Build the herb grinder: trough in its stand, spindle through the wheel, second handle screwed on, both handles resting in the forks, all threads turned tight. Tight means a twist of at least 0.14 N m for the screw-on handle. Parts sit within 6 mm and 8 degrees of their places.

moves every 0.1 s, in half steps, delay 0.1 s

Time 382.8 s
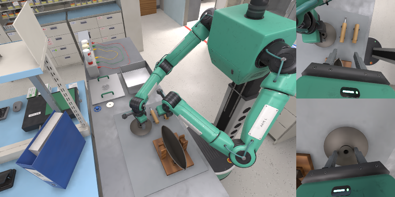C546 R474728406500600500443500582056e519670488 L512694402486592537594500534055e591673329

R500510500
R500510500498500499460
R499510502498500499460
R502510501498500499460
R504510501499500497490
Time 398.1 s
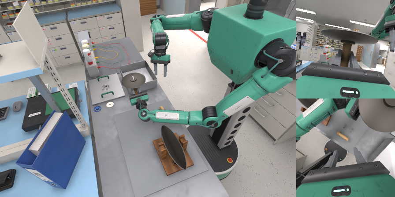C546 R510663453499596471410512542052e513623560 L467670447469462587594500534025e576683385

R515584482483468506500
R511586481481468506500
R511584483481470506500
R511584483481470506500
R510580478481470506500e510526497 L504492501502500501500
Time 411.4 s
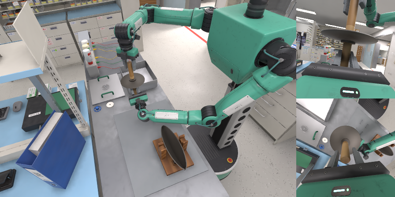C546 R466638442500600500589500455044e494595530 L466670447469461587594500534025e576681385

R505496498500498500460
R505496498500500500460
R504498499500500500460
R504498499500500500475
hold
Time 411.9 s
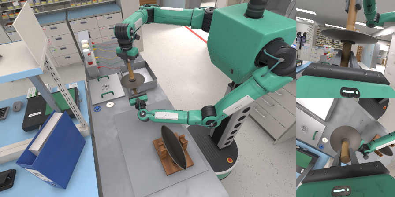C546 R466638442500600500590500456025e494595530 L466670447469462587594500534025e576681385

hold
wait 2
R505498498502546501500
R505498498502594501500
R505496498503614499500e499494496
R504496499501616498500
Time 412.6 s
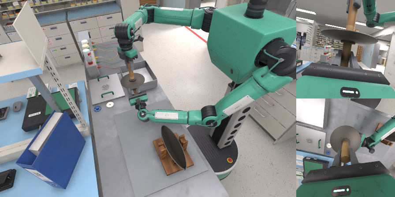C546 R466638442500600500564500423025e494595530 L466670447469461587594500534025e576681385

R507498498501616498500
R507496498501616498500
R507498498501616498500
R505496498501616498500e498494493
R506496496501616498500
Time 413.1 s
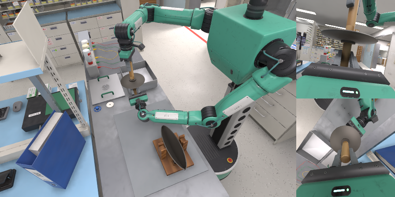C546 R466638442500600501465501406025e494593530 L466670446469461587594500534025e576682385

R506496496500616500500
R508498496500616500500
R505498498498616499500e500498500
R505496498498616499500
R505496498500616500500
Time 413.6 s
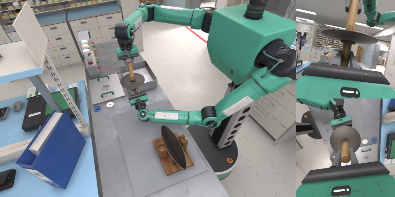C546 R466638442500600501402500483025e495592530 L466670446469461587594499534025e576682385

R506498496500616500500
R506496496500618500500e499492496
R504496495500616500500
R503496497500616500500
R505496498500616500500
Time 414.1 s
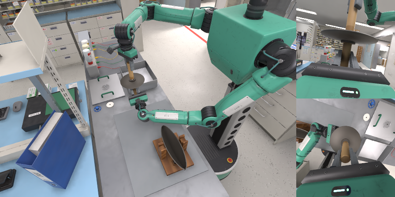C546 R466638442500600501436499577025e495590530 L466669446468461586594499534025e576682385

R505496498500616500500
R503496497500616500500
R503496497500616500500e501490498
R503496497500616500500
R505496498500616500500
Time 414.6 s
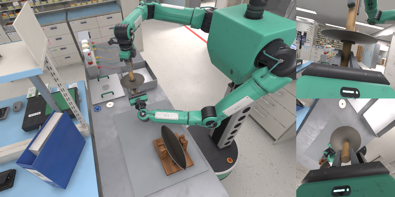C546 R466638442501600501534499594025e495588530 L466670447468462587594499534025e576683385

R505496498500616500500
R503496497500616500500
R503496497500616500500
R505496498500608500500
R505494498500570500500
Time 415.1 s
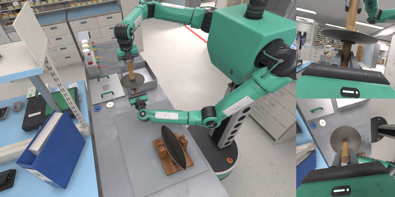C546 R466638442501600501598499519025e495586530 L466670447469462587594499534025e576682384

hold
R505496498498506499500
Re500498500
hold
hold
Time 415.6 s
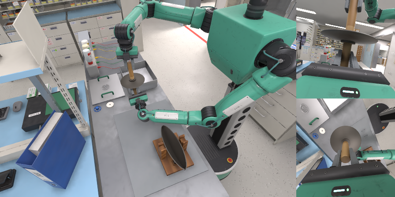C546 R466638442500600501600500497025e495586530 L466670447469462587594500534025e576682385

hold
hold
R505494498
hold
R507494498
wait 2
R505494498
R505494498498500499511
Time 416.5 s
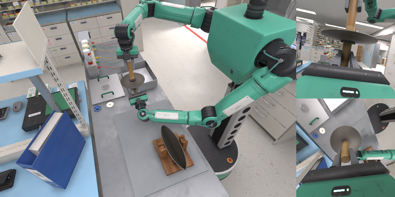C546 R466638442500600501600500497025e495585530 L466669447469462587594500534025e576682385

hold
hold
hold
R504498499500474500500
R504498499500430500500
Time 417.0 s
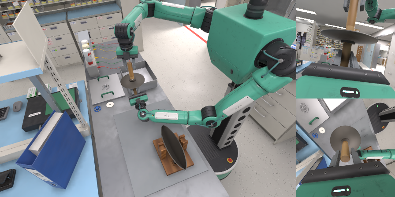C546 R466637442500600500600499497036e495585530 L466670447469461587594500534025e576682385

R505498498499398502500
R505498498497386501500
R504496499497384501500e498506495
R504498499499384502500
R504498499499384502500
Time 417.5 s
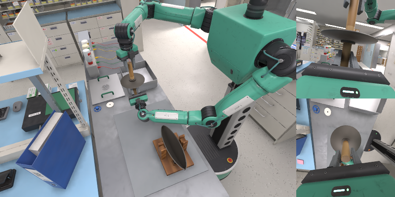C546 R466638442501600500569500573036e495587530 L466670447469461587594500534025e576682385

R505498498500384500500
R504496499498384499500
R505496498498384499500e498506495
R504498499497384501500
R505498498497384501500
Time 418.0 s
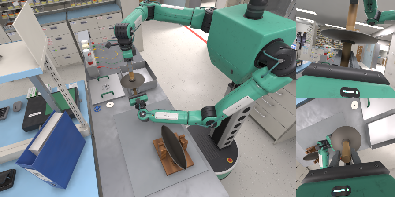C546 R466638442501600500472500596036e495589530 L466670447469461587594500534025e576682385

R504498499497384501500
R503496499499384502500
R504496499499384502500e498500493
R505496498498384499500
R505496498498384499500
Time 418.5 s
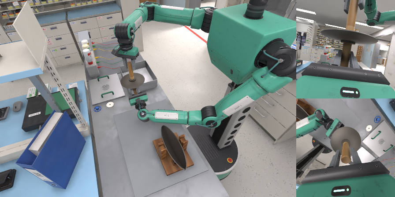C546 R466638442500600500403500524036e495591530 L466670447469461587594500534025e576682385

R504496499497384501500
R504498499499384502500
R504498499499384502500e498504495
R505498498498384499500
R505498498498384499500
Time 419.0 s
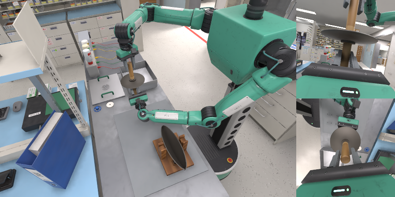C546 R466638442500600500430500428036e494592530 L466670447469461587594500534025e576682385

R505498498498384499500
R504496499499384502500
R504496499499384502500e498500493
R504498499499382502500
R505496498498384499500
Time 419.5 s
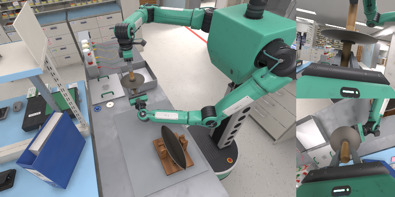C546 R466638442500600500527500404036e494594530 L466670447469461587594500534025e576682385

R505496498498384499500
R504498499500410500500
R504498499499454502500
hold
hold
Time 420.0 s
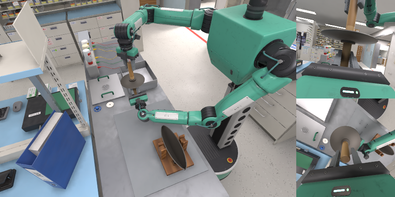C546 R466638442501600500589500455036e494595530 L466670447469461587594500534025e576683385

R505496498500500500464
hold
hold
hold
R504498499500526500500
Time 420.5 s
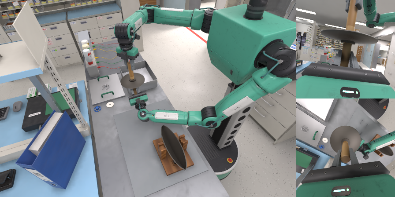C546 R466638442500600500589500455025e494595530 L466670447469461587594500534025e576683385

R504498499501570498500e500494500
R504496499501602498500
R507496498503614499500
R507498498503616499500
R507496498501616498500
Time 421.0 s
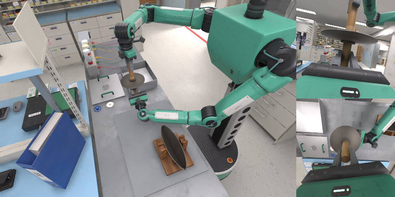C546 R466638442500600500546500411025e494594530 L466670447469461587594500533025e576682385

R505496498501616498500
R507496498501616498500e499494496
R507496498499618497500
R507496498499618497500
R506496496501616498500
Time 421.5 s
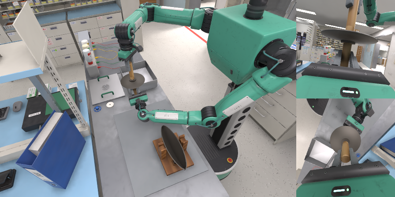C546 R466638442500600501446501416025e494592530 L466670446469461587594500534025e576683385

R506496496500616500500
R505496498500616500500e499490496
R505496498500616500500
R505496498500616500500
R505496498500614500500
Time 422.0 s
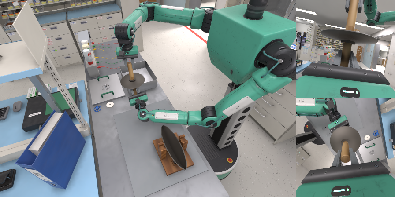C546 R466638442500600501400500505025e495591530 L466670446469461587594499534025e576683385

R505496498500616500500
R505496498500616500500
R505496498500616500500e499492496
R505496498498616499500
R505496498498616499500
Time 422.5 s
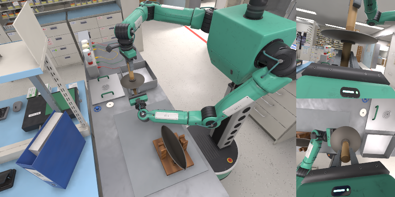C546 R466638442500600501453499589025e495589530 L466670446469461587594499534025e576683385

R505494498500618500500
R503494497500618500500
R503496497500616500500
R505496498498616499500e501488498
R505496498498616499500
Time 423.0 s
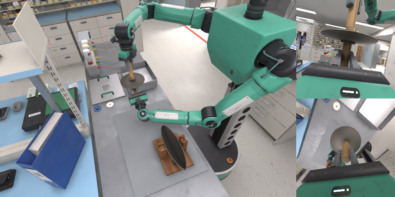C546 R466638442500600501553499585025e495588530 L466670447469462587594499534025e576683384

R505494498500616500500
R505496498500616500500
R505496498500592500500
R505496498498548499500
hold
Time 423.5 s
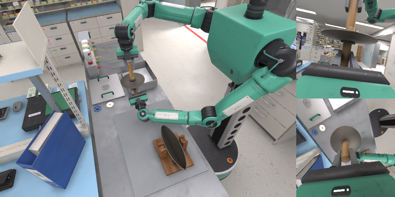C546 R466638442500600501600500503025e495585530 L466670447469462587594500534025e576682385

R505494498
R505494498498500499500
R505494498498500499511
hold
hold
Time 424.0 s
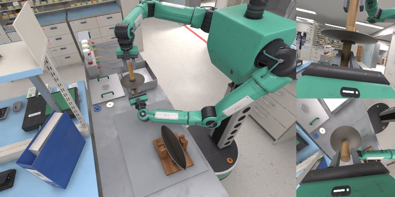C546 R466637442500600501600500497036e495585530 L466670447469462587594500534025e576682385

hold
R504498499500476500500
R505498498500430500500
R505498498500398500500
R504498499497386501500
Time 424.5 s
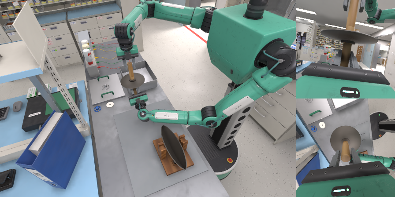C546 R466637442501600500596499528036e495586530 L466670447469461587594500534025e576682385

R504498499497384501500e498506495
R504498499497384501500
R505496498499384502500
R504496499499384502500
R505498498500384500500
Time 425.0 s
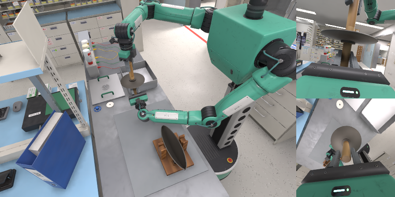C546 R466637442500600500524500597036e495588530 L466670447469461587594500534025e576682385

R504498499498384499500e498506495
R505498498498384499500
R504496499497384501500
R505496498497384501500
R504496499497384501500
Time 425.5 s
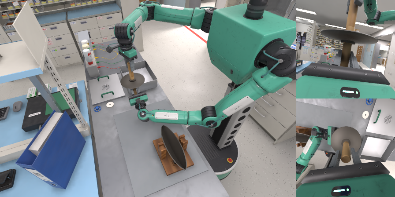C546 R466638442501600500429500570036e495590530 L466670447469461587594500534025e576682385

R504498499499382502500e499504497
R504498499499384502500
R505496498500384500500
R505496498498384499500
R505498498498386499500
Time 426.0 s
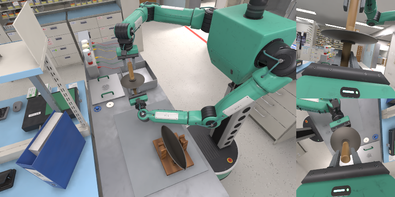C546 R466637442500600501404501473036e494591530 L466670447469461587594500534025e576682385

R504498499497384501500e499504497
R504498499497384501500
R504496499497384501500
R505498498500384500500
R505496498500384500500
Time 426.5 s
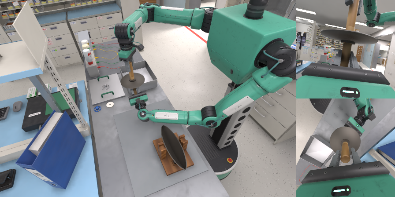C546 R466638442500600500475500403036e494593530 L466670447469461587594500534025e576682385

R505496498499384502500e498500493
R504498499497382501500
R504496499497384501500
R504496499500384500500
R504498499500410500500
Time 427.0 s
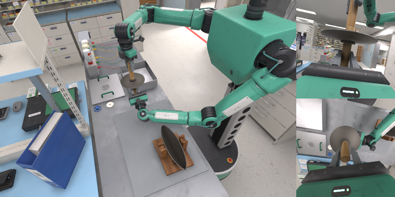C546 R466637442500600500571499430036e494594530 L466670447469461587594500534025e576683385

R505498498500454500500
hold
hold
R504496499499500502464
hold
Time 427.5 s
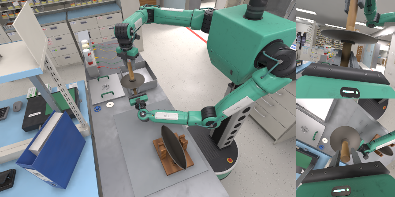C546 R466638442501600500589499455035e494595530 L466670447469461587594500534025e576683385

R504498499500500500500
hold
R505498498500524500500
R505498498500570500500e499496497
R505496498503604499500
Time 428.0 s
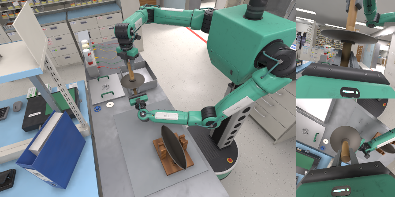C546 R466638442500600500583500444025e494595530 L466670447469461587594500534025e576683385

R505496498501614498500
R507498498501616498500
R507498498501616498500e499492496
R507496498501616498500
R505496498501616498500
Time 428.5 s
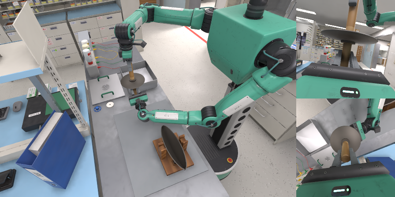C546 R466638442500600501496501400025e494593530 L466670446469461587594500534025e576682385

R505496498501616498500
R505496498500616500500
R505496498500616500500
R505496498500618500500
R505496498498618499500e500496500
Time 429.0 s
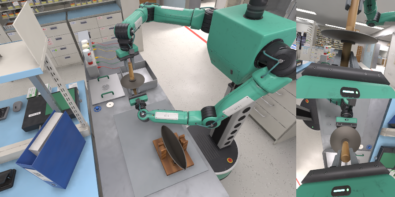C546 R466638442500600501411500454025e494592530 L466670446469461587594499534025e576683385

R505496498498616499500
R505496498500614500500
R505496498500616500500
R505496498500616500500e499494496
R505496498500618500500
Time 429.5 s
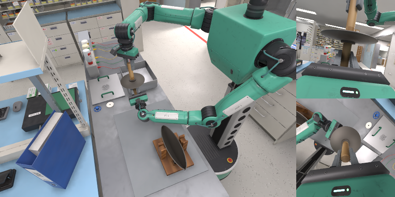C546 R466638442500600501416499554025e495591530 L466670446469461587594499534025e576682385

R505496498500616500500
R505496498501616498500
R505496498499616497500e499490496
R505496498498618499500
R505494498500616500500
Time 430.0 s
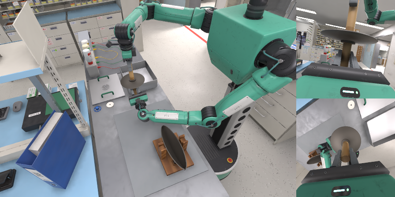C546 R466638442500600501504499600025e495589530 L466670447469462587594499534025e576683385

R505496498500616500500
R505496498498618499500
R505496498498616499500
R505494498498616499500
R505494498500616500500
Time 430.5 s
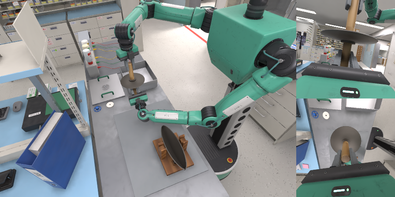C546 R466638442500600501588500547025e495587530 L466670447469462587594500534025e576682384

R505496498500592500500e501492498
R505496498498546499500
R505496498498514499500
hold
hold
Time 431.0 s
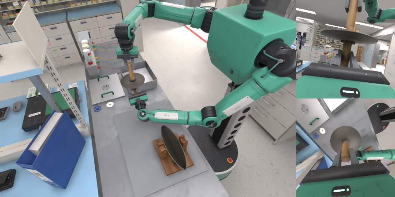C546 R466638442500600501600500496025e495585530 L466670447469462587594500534025e576682385

R505494498498500499511
hold
R505496498
hold
R504498499500474500500
R504496499500430500500
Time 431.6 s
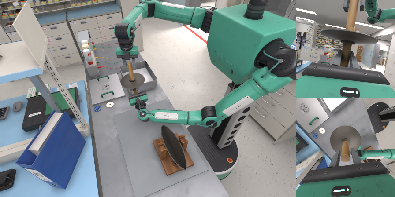C546 R466638442500600500600500496036e495585530 L466670447469461587594500534025e576682385

R504498499500398500500
R505498498498386499500
R505498498497384501500e498506495
R504496499497384501500
R504496499499384502500
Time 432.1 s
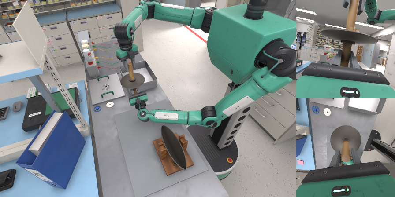C546 R466638442501600500569499572036e495587530 L466670447469461587594500534025e576682385

R504498499499384502500
R505498498497384501500
R505496498498384499500
R504496499500384500500e499504497
R504498499497384501500
